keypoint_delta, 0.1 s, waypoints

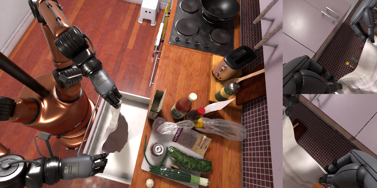R -88 511 -2, 51 84 18, 86 -50 -7, 0, tips 13 34 106, 18 45 106, 3 41 107, -10 38 102. L -54 470 150, 43 82 -37, -49 55 67, 0, tips 16 -32 105, 14 -45 106, 5 -38 53, -9 -36 47. Camera 1833, 5 93 37, 100 -6 0

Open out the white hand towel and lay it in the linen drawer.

R507486501529488461526483462t502522492i498487495m501491495r500500500 L508513485524492514537483521t499481492i503519492m500500500r500501501
